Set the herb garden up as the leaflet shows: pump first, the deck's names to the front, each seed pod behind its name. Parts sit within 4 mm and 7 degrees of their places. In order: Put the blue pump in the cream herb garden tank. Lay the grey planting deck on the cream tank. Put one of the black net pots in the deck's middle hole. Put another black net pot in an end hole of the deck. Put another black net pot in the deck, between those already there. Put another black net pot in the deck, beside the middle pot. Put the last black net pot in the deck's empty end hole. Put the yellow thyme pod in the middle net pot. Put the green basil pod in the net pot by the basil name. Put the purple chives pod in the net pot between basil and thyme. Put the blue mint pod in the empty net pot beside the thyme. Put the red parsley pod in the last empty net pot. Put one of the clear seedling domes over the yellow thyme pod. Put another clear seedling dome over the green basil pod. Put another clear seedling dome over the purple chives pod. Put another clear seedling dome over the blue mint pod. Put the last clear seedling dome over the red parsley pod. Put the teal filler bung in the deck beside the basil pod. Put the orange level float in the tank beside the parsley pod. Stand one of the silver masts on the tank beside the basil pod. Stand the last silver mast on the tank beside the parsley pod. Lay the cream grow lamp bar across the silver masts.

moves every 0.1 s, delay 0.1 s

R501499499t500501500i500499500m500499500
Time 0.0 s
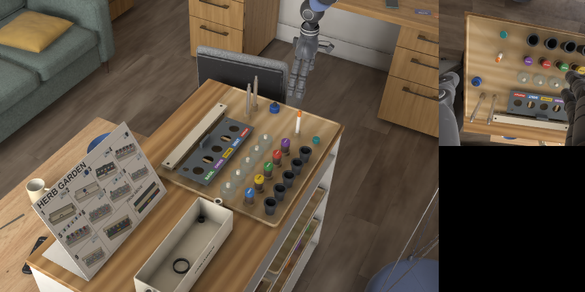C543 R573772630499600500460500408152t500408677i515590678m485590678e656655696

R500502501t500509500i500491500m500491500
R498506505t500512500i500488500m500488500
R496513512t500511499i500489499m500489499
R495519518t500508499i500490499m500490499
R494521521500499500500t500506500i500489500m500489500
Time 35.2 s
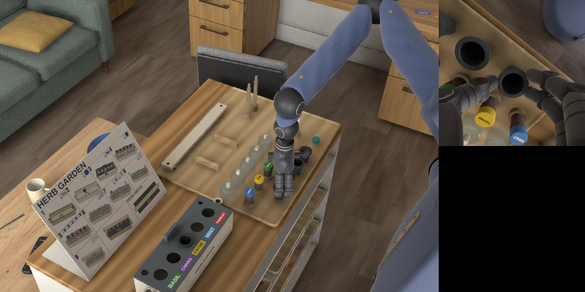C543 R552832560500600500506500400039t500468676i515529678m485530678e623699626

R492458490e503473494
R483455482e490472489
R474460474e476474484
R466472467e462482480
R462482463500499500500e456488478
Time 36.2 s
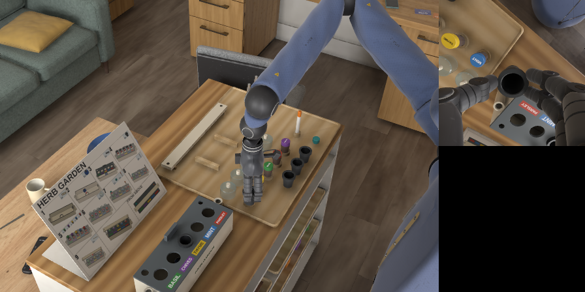C543 R523808531500600500507500400039t500468676i515529678m485530678e593681606

R460495460e459500469
R461495460e460502468
R461495461e462502467
R460495461500499501500e464502466
R460495460e465503464
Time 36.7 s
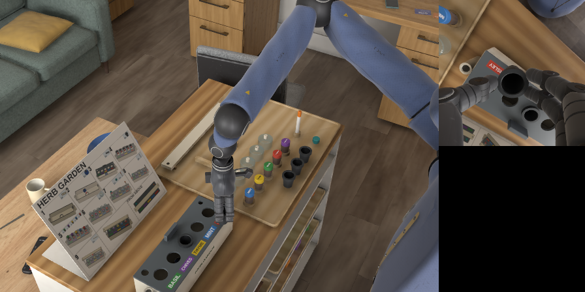C543 R502806510500600500508500400039t500468676i515529678m485530678e570679587

R460495459e466504463
R460495460500499501500e468504462
R461495460e469505460
R460495459e470505458
R460497460e471507456
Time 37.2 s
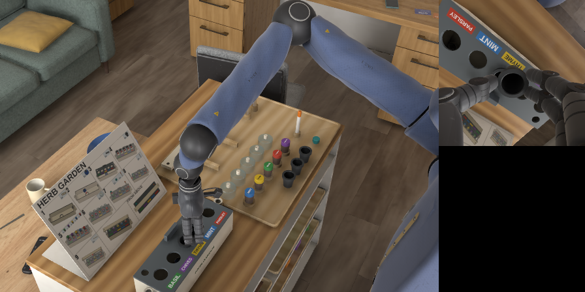C543 R480804489501600500509500400039t500468676i515529678m485530678e552680565

R461499460e473508455
R463504462500499501500e474512456
R467508467e478514462
R478511478
R490512489
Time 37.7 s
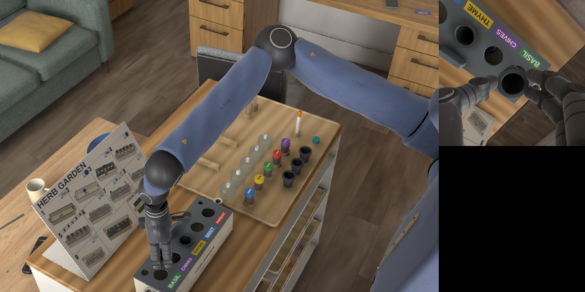C543 R461806469501600500510500401039t500468676i515529678m485530678e538684541

R497507497
hold
hold
hold
hold
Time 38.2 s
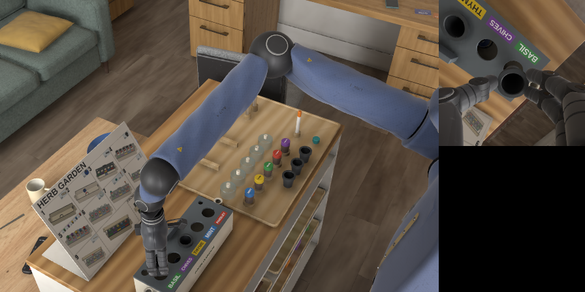C543 R460809468500600500510500401039t500468676i515529678m485530678e536687538

R501499499
hold
R502499499
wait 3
R501506499
R501513499
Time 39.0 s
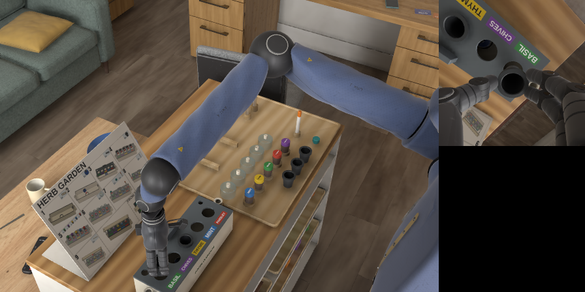C543 R460809468500600500510500401039t500468676i515529678m485530678e536687539

R501521499
R501524499t500507498i500495499m500495499
R501520499t500502500i500498500m500498500
R501512499t500499500i500501500m500501500
R501505499t500498500i500502500m500502500
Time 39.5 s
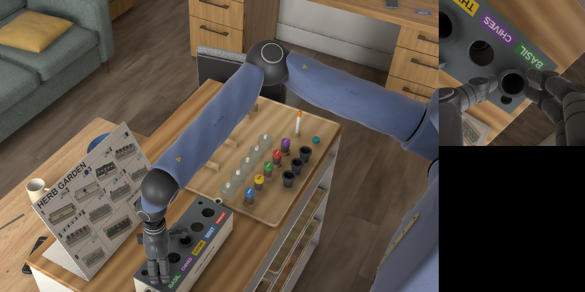C543 R460819468500600500510500401040t500468676i515530678m485530678e534694539

Rt500497500i500503500m500503500
Rt500497500i500504500m500504500
Rm500504500
Ri500503500m500504500
R500498499t500499500i500504500m500504500
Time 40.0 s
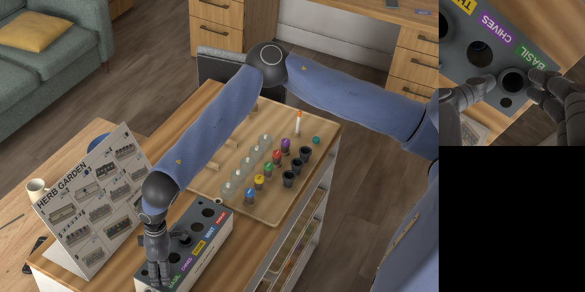C543 R460821468500600500510500401048t500464676i515534678m485534678e534695539

R501492499t500499500i500505500m500504500e500496497
R503486501t500499500i500503500m500502500e503490500
R513482511500499500500t500499500i500501500
R524483523500498500500t500499500i500499500m500499500
R532488533500496500500
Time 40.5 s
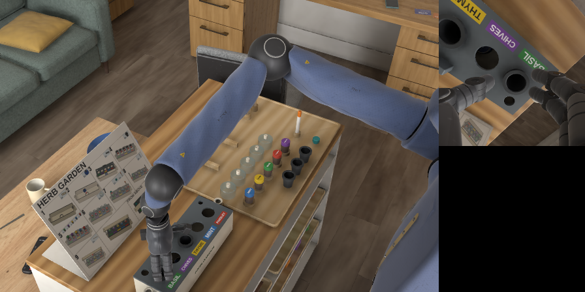C543 R463816471500600500511500401053t500462676i515538678m485538678e536691541

R537495538500495500500e524489542
R539500539500495499500
R539502538500495499500
R538502538500494499500
R538502538500493499500e528496538
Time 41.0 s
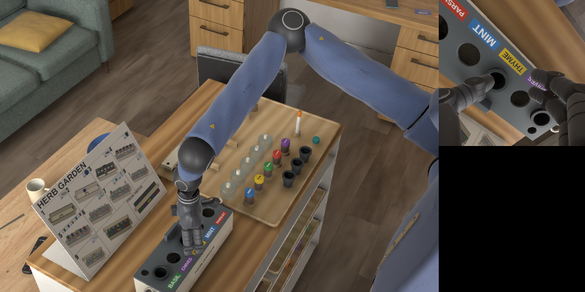C543 R482814491499600500520500402052t500462676i515537678m485537678e549686564

R539503539500493499500e530495537
R539503538500494499500e531497536
R538502538500494499500e533498536
R538502538500493499500e534498534
R538502538500493499500
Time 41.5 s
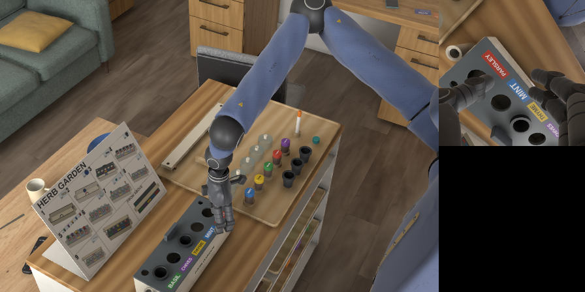C543 R500816511499600500531500405052t500462676i515537678m485537678e566683585

R539503538501493499500
R538502537501493499500e539500531
R538502537500492499500e542499530
R538502538500493499500e544501530
R538502538500493500500e545503529
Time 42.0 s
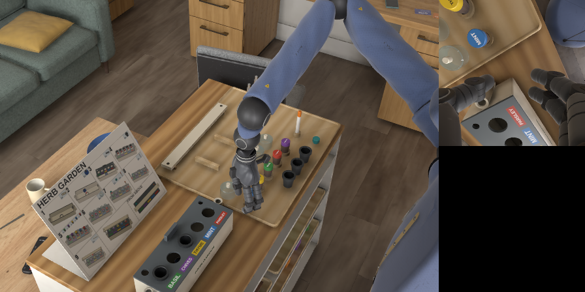C543 R522818534499600499545500411052t500462676i515537678m485537678e587682603

R538502538501493500500e547504528
R538502537501494499500e547504525
R538502537501494499500e549506524
R538502537500494499500e552507523
R538504538500495499500e554509522
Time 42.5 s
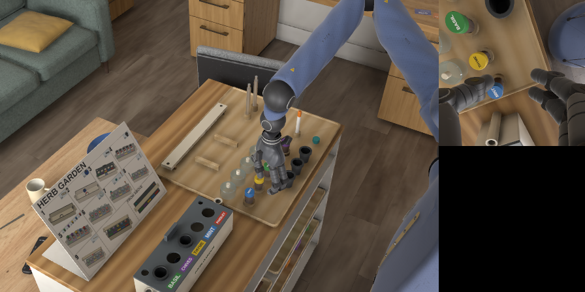C543 R542820555499600500555500417052t500462676i515537678m485537678e612683617

R538506537500495500500e554515520
R535509534501496500500e553529522
R530511530501497499500e546532519
R520513520501498499500e528523511
R510511509e511511505
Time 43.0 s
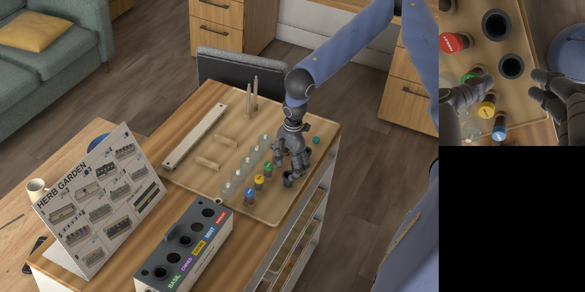C543 R560825574500600499561500421052t500462676i515537678m485537678e640694629

R504506502
hold
R500499499
hold
hold
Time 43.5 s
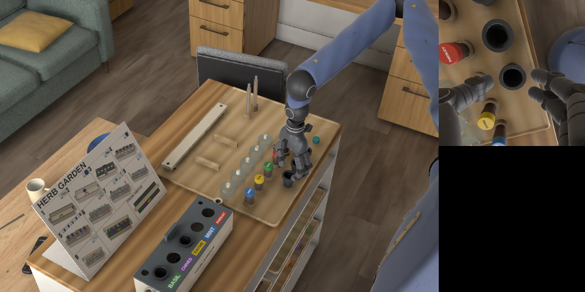C543 R561828576500600500562500421052t500462676i515537678m485537678e643696630

hold
R499498498
hold
R499498498
hold
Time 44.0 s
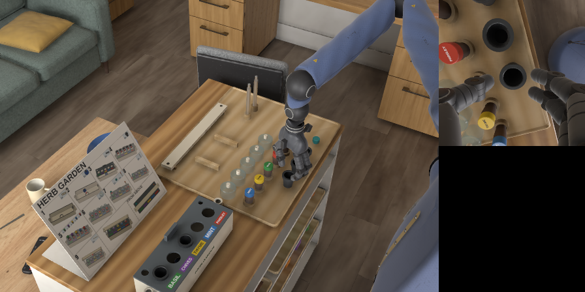C543 R561827576500600500562500421052t500462676i515537678m485537678e642696630

hold
hold
R501506499
R501512499t500504500i500496500m500496500e501517504
R500514499t500505500i500495500m500495500
R500512499t500505500i500495500
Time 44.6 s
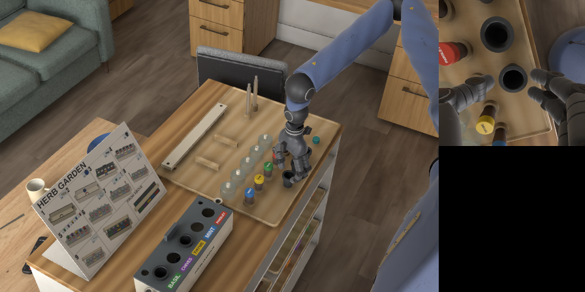C543 R561831576500600500562500421049t500464676i515535678m485535678e642699630

R501506498t500505500i500495500m500495500
Rt500505500i500495500m500496500
Rt500499500i500495500m500495500
Rt500502499i500498499m500499499
R500498499t500507498i500497499m500497499
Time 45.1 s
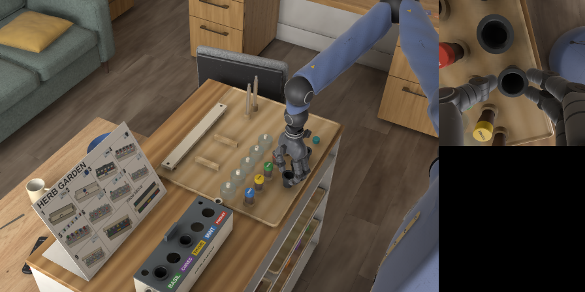C543 R561834576500600500562500421041t500467677i515530678m485530678e641701631

R500492499t500512497i500495499m500495499
R499483498i500494498
R496468495i500492498m500492498
R491457490e501478495
R483455481e486473490
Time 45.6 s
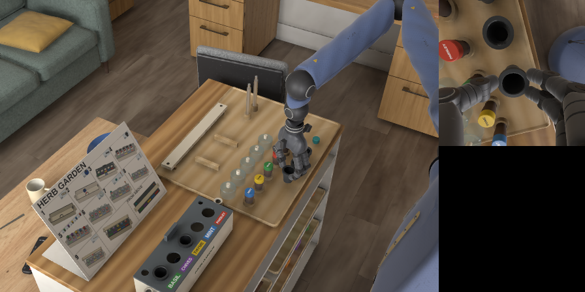C543 R560825575499600500562500421038t500470676i515530678m485531678e643698630

R474460473e473474488
R466471466500499499500e460479486
R462482463e452485484
R460491461e448489482
R460494460e448493480
